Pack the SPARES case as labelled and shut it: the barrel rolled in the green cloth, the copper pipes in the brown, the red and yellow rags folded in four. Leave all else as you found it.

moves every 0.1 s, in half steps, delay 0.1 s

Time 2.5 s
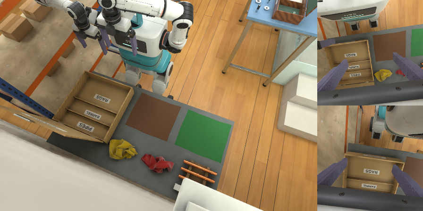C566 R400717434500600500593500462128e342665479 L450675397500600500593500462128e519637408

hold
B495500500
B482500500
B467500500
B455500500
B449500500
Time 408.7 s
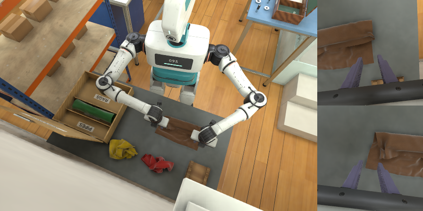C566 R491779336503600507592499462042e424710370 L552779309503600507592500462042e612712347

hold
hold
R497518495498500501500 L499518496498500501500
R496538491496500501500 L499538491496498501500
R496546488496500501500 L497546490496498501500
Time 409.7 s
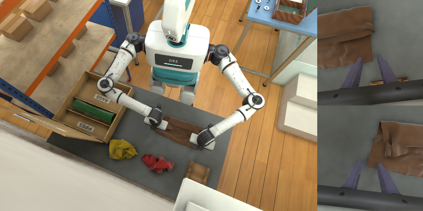C566 R489792333500600501593500462042e424716370 L551792305500600501593500462042e612717347

R501512502 L500512500
R500512500 L500512500
hold
L500502500
hold
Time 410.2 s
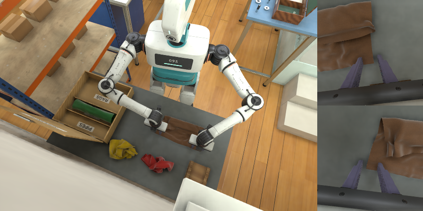C566 R488796332500600500593500462042e424718370 L551796305500600500593500462042e612719347

hold
R500502500 L500502500
L500504500
R500504500 L500504500
L500506500
R500504500500500500495 L500506500500500500495
R502504499 L498506501
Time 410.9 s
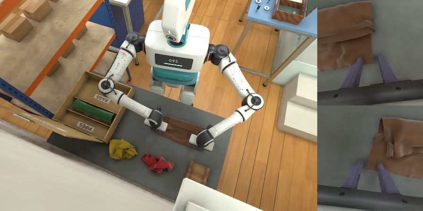C566 R489796332500600500593500462042e424718370 L551796305500600500593500462042e612719347

R504504499500500500490 L497506502502500499490
R506504498 L497506502
R504504499501500502487 L497506502500500500485
R504504499 L497506502
R504504499500500500494 L497506502500500497494
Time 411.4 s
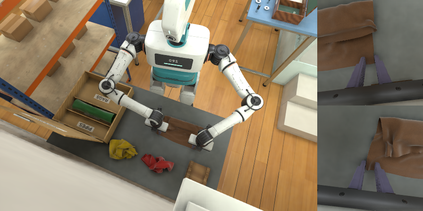C566 R490796332500600500593500462026e425718370 L550796305499600500593500462026e612719347

R503504498 L495508503
R502504499501500502495 L497508502502500499495
R503506498 L497508502
R503506498500502500493 L497508502500500500493
R504506499500502500493 L497508502500500500493
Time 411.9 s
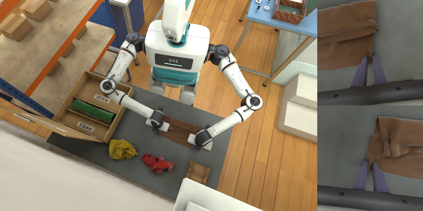C566 R491796331500600499593500463007e427718369 L548796306499600500593500462007e611719347

R502506499501500502495 L500508503
R502506499 L498508504500500497495
R502506499 L497508502
hold
hold
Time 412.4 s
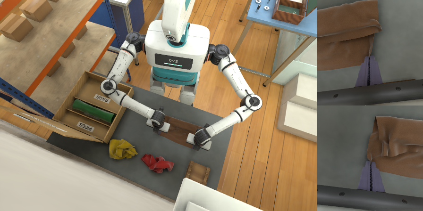C566 R492796331500600499593500462002e428718369 L548796306500600499593500462003e610719346

L501506502
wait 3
L500508500
hold
hold
R499498498502500499500 L500500497
R499490498 L500492497503500500500
R502482499502502499500 L502482499
R504476502 L504476502
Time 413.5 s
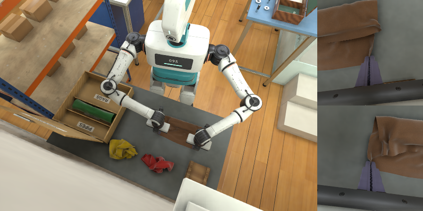C566 R492795331500600500593500462002e428718369 L548795306500600500593500462003e610719346

R506474505 L506472505
R506474508 L506472508
R506474513 L508472511
R508474514 L510474515
R510476515 L510476517
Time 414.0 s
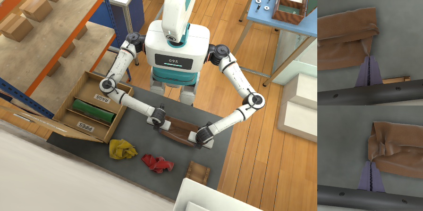C566 R493788332500600500592500462002e427714369 L549788308500600500593500462003e613716347

R510480517 L510478517
R511482519 L513480518
R511484519 L512484521
R512486521 L511486522
R511488522 L512488521500502500500
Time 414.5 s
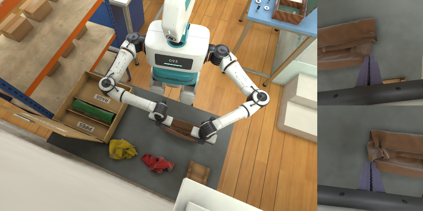C566 R496783337500600500592500462002e427712368 L552782313500600500593500462003e617714350

R511490522497500502500 L513490522497502502500
R512492521491500504500 L512492524491500504500
R513496522489500505500 L513494522488498504500
R511498522489500505500 L513498522489500505500
R511500522489500505500 L513502525491500504500
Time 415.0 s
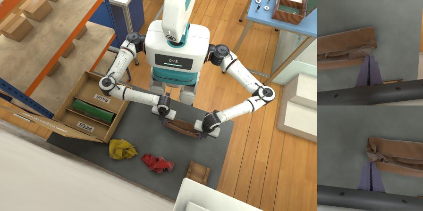C566 R499780343498600495592500462002e429710368 L556779319497600494593500462003e625713355

R513502522488500504500 L512502524488500504500
R511506522488500504500 L512504524488500504500
R508508521489500505500 L511508522489500505500
R508510521489500505500 L509512520489500505500
R508510519489498505500 L509512520488500504500
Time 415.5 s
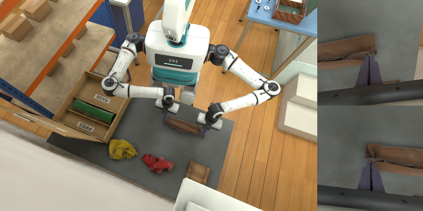C566 R502781349493598483592500461002e432708366 L559780325493598483593500462003e634713363

R507512517486500505500 L508514519488500504500
R506514515486500505500 L507516517489500505500
R505516514489500505500 L505516514489500505500
R505516511489500505500 L504516512486500505500
R504516509488500504500 L504518509486500505500
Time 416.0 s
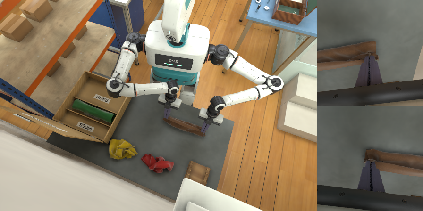C566 R504785354488595472592500462002e438709365 L561784330488595472593500462003e640715371

R501516509488500504500 L504518509489500505500
R502514506491500504500 L502514506491500504500
R503512505492500503500 L502512503492500503500
R502508503494500502500 L501508502494500502500
hold
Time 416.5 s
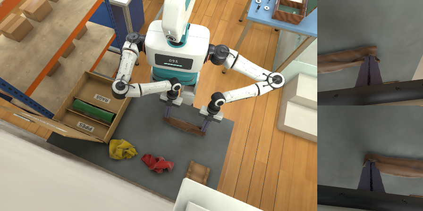C566 R505789355485591462592500462002e444710363 L562789332484591463593500462003e644716377

hold
L500500500
L501500502
R501500504 L502502506503500498500
R503502510 L504502509508502497500
R504504512 L505502511508502497500
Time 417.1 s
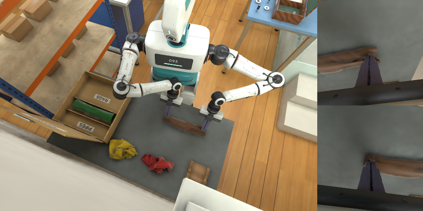C566 R505789356484591461592500462002e445711363 L562789333484591462593500462003e644716378

R504504512 L506502513508500497500
R505502514 L506504513507500495500
R505502514501500502500 L505504511507500495500
R502502513 L505504511508500497500
R504502512 L507502510508500497500
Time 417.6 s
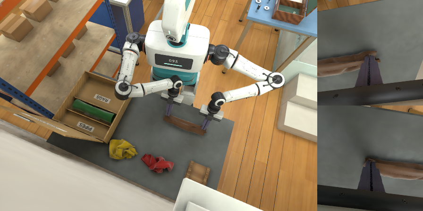C566 R507790359484591461592500462002e448712363 L563790336487594469592500461003e644716377

R503502508 L505500507
hold
hold
hold
R501502504503500498500 L502502503503500498500
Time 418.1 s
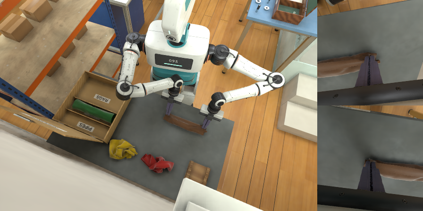C566 R507790361484591462592500462002e449712363 L564790337488595472592500461003e644716377

R503502508508500497500 L505504507505498497500
R504502509509500496500 L505504507505498497500
R501502509509500496518 L503504508506500498517
hold
R501500502
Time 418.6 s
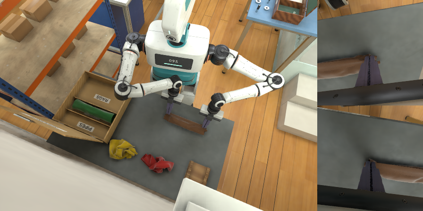C566 R508790363487594468593500462002e446713363 L565791339490597476592500462005e643716376

hold
R500500500500500500510 L500500500500500500510
hold
hold
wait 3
R500498500502500499500 L501498502502500499500
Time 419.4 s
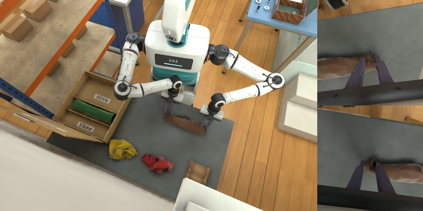C566 R508791363487594468593500462030e446713363 L565791339490597476592500462030e643716376

R497488507508500497500 L508488504503500498500
R492478513512500496500 L516476506506500498500
R489472515514500495500 L519470506508500497500
R489474515513502494503 L519472506509498496504
R493482507510514493500 L513482501509486499500
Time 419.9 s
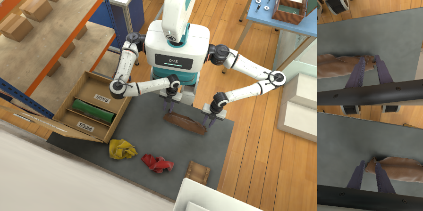C566 R506786366490597476592500462030e441711364 L568786340492598481592500462030e644714378

R498490497505528494507 L504490495511472502508
R500494493504534495500 L498494494511466505500
R500496493504534495504 L497494492511466505504
R497494492503534493500 L498494494511466505500e495494489
R497494492503534493504 L498494494510466503504
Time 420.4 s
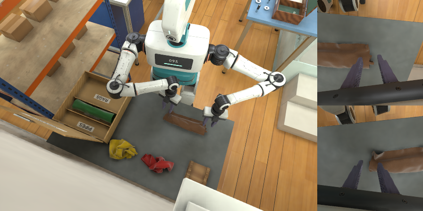C566 R505783365491598483579497439041e437712365 L569783339493599489599505488042e643714375

R500494493503534493500 L498494494510468503500
R501494492503534493503 L498496494511468505503
R500494493503534493500 L497494492509466506500
R500494493503534493504 L497494495510466503504
R500494493501532494500 L497494495510468503500
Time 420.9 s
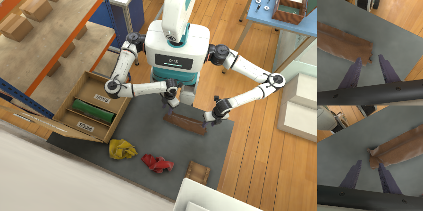C566 R505781363493599489555494416052e435713366 L568781337492600496597509521053e641713373

R500494493502532496504 L497494492511468505504
R500494493504534495500 L498494494511466505500
R500494493503534493504 L498494494508466504503
R501494492503534493500 L495494493508468504500
R501494492503534493503 L497494492511468505504
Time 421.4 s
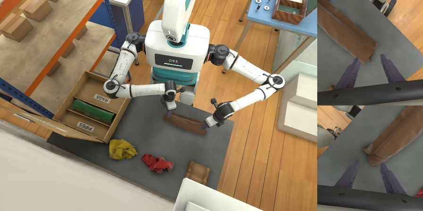C566 R505780361495600493525494403060e433714366 L567780336488599502585509551060e641713371

R500494493503532493500 L497494492511466505500
R500494493503532493504 L495492493511466505504
R501494492503534493500 L495492493510468503500
R501494492503534493504 L497494492508468504504e500494500
R500494493503534493500 L497494492509466506500e502492503
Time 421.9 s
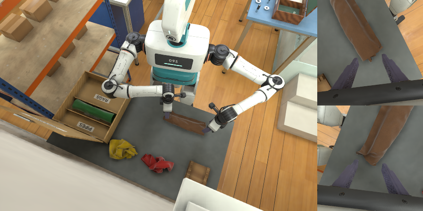C566 R505778359500600496492496400071e431715367 L566778334483598507565505576072e640713371

R500494493503534493504 L497494492511466505503
R501494492501532494500 L497494492511466505500
R501494492502530496500 L497494492508470504500
R501496494502520496500 L498496497504482502500
L499498498
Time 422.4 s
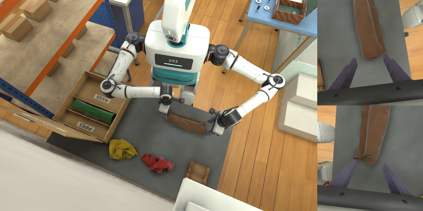C566 R505776357505600498463500407075e428716368 L566776332476597510539500592075e640712371

R499500498500500500500
L500500500500500500500
hold
R500502503500500500537 L500502500500500500537
R499512506498500497500 L499514506499500496500
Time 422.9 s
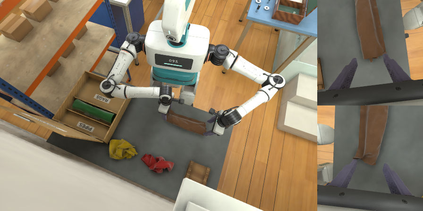C566 R505776356505600498462500407075e428717369 L565776332476597510538500593075e641712371

R500526510497500495500 L498528511497500492500
R501532512498500494500 L496534512496500491500
R501532512498500494500 L498532511496500491500
R501532512497500492500 L498532511496500491500
R501532512497500492500 L498532511496500491500
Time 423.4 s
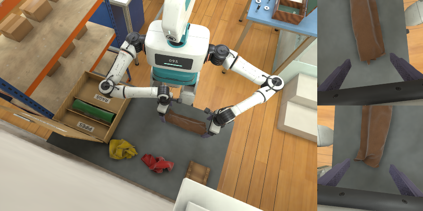C566 R505783359510599496462500408112e425721371 L565784334484598507538500593112e640714370

R500530507 L496530508
R502528503 L498528504
R504526499 L498526501
R503526498 L498526501
R503526498 L498526501
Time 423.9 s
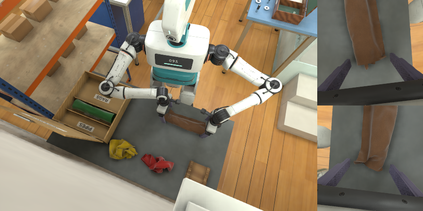C566 R506791360512599495462500408112e423726373 L564792336487599505538500593112e638716369

R503524500 L498524501
R500516500 L498516501
hold
hold
hold
R500498497500500500489 L498498497502500499489
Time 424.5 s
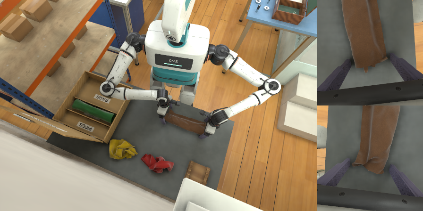C566 R506796360512599495462500408112e423729373 L564796336487599505538500593112e638718368

R498498494500500500477 L498498494502500499478
R497500492 L497500492
R498500494499500498476 L498500494498500501467
R498500494 L498500494
R498500494500500500489 L498500494500500500489
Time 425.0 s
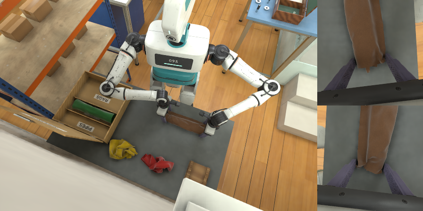C566 R506795359513599494462500408078e423729373 L563796335487599506538500593078e637718367

R498500494 L498500494
R498500494500500500490 L497500495499500498490
R497500492 L497500495
R497500492500500500490 L497500495500500500490
R498500494500500500490 L498500494500500500490
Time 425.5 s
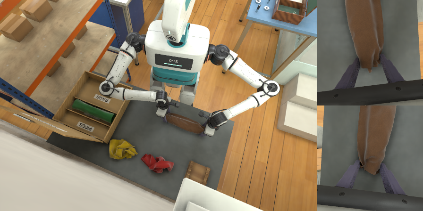C566 R505795357513599494462500408057e422728374 L563796333488599505538500593057e636718366

R498500494500500500497 L498498494500500500497
hold
L499500498
R500500500500500500490 L500502500500500500490
R500500500500500500490 L500500500500500500490
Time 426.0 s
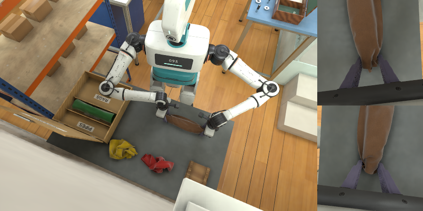C566 R505795356513599495462500408044e422728374 L562795332487599505538500593044e635718365

L500500500
hold
R500500500500500500491 L500500500500500500490
L500500500500500500490
L500500500500500500490
hold
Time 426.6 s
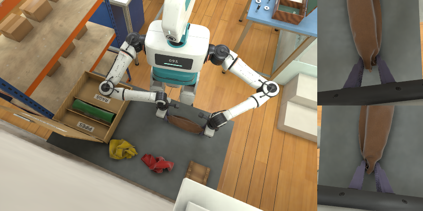C566 R505795356513599495462500407025e422728374 L562795332487599505538500593034e635718365

hold
hold
R500500500500500500491 L500500500500500500492
hold
hold
hold
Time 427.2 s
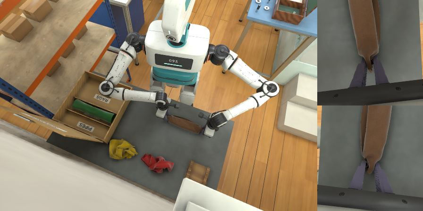C566 R505795356513599495462500407017e422728374 L562795332487599505538500593017e635718365

R500500500500500500492 L500500500500500500491
hold
hold
R498500501500500500495 L502502499500500500495
R498500501500500500495 L502502499500500500495
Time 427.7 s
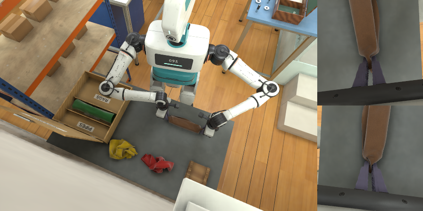C566 R505795356513599494462500407007e422728374 L562795332487599506538500593008e635718365

hold
hold
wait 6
R499496498 L502496499
R499492498501500502500 L502492499
R496490498 L502490499
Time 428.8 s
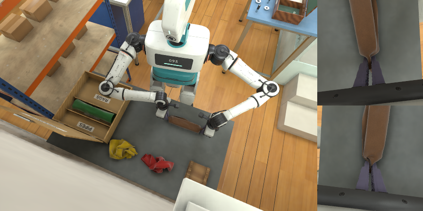C566 R505795356513599494462500408007e422728374 L562795332487599506538500593008e635718365

R496490498 L500488497
R499486498 L500484497e498488497
R498480497 L499480496
R498476497 L499478496
R498476497 L499478496
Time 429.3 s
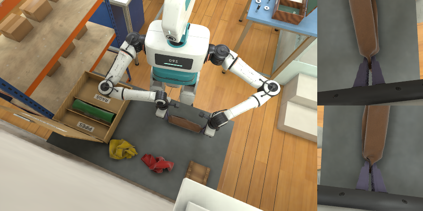C566 R504791355513599495462500408007e422726373 L562791332487599506538500593008e635716365

R498478497 L498476494
R498480497 L497476495
R498486497
R499494498 L500494500
hold
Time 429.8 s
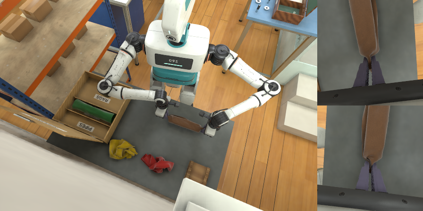C566 R504786354513599495462500408007e422723373 L561787331487599506538500593008e635715364

hold
R493488497500498503500 L496486498498500501500
R487476495500496503500 L490476497497498502500
R483472493498496501500 L487472499497496502500
R483474493498496501500 L487472502497494502500
R483474493498496504500 L487474502497494502500
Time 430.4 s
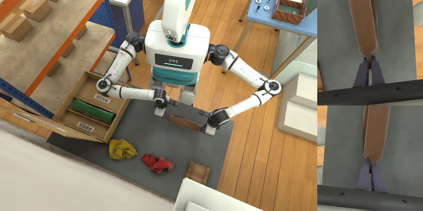C566 R502783353512599494464499407007e421721373 L560783331486599504536502593008e635714364

R480476489498496504500 L486476500497494502500
R471478486498492504500 L477476502497492502500
R457480481498488504500 L468478503497488502500
R453480479497488502500 L462480505497486502500
R453482479498488504500 L462482505498486504500
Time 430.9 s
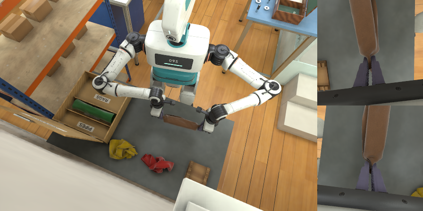C566 R495776349509599492471495405007e416717375 L554776331484599500529505596008e633713362

R453482479498486504500 L462482505496488505500
R455482478496488505500 L462482505495488503500
R455482478496488505500 L461480508497486502500e478490479
R457480477497488502500 L460480506497486502500e481486479
R457480477497488502500 L460482506495486503500
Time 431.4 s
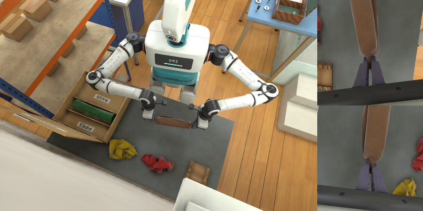C566 R482772344507599490483492402007e409713380 L543771333481598494516509598008e628711357

R455482478496486505500 L460482506497486502500
R455482478496486505500 L460482506497486502500
R457482477497488502500 L460482506497486502500
R459480477497488502500 L459480507495486503500
R461480479495488503500 L460480506495488503500
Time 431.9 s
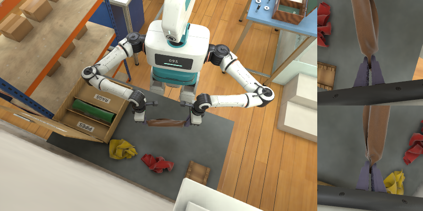C566 R470767337506599488495489401007e403711385 L532767335480597489503512599007e620709351

R468486483495490503500 L468486503497490502500
R476492487497494502500 L477492502498492501500
R480494489497496502500 L480494502498496504500
R481496491497496502500 L481496501498496504500
R489496495 L488498501
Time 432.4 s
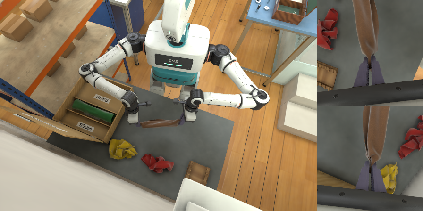C566 R462763333504599485503485401007e400709388 L524763336479596484494515599007e612707347

R497498500
L500498500
hold
hold
hold
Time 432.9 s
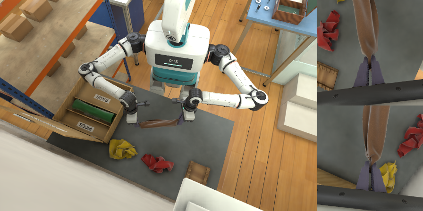C566 R460763333504599485504484401007e399709389 L522763336479596483492516598007e611707346

hold
B500500499
B500500497
B500500497
B500500497
B500500496
B500500495
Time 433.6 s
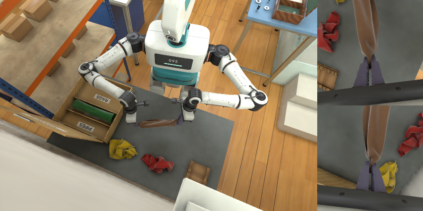C566 R459763333504599485503484401007e399709390 L521763336478596483493516599007e610707345

B500500495
B500500495
B500500494
B500500493
B500500493
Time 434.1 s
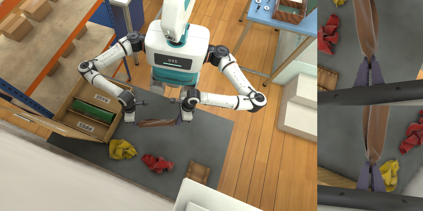C566 R457763334504599485501484401007e398709392 L519763336478596484495516599007e608707343

B500500493
B500500492
B500500491
B500500491
B500500492
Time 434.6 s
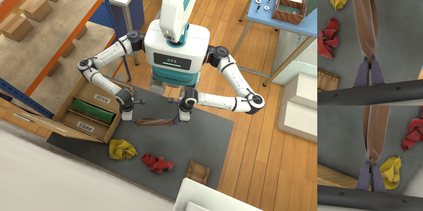C566 R454763336503599484498484401007e397709396 L516763336478596484498516599007e606707341

B500500492
B500500491
B500500491
B500500491
B500500492
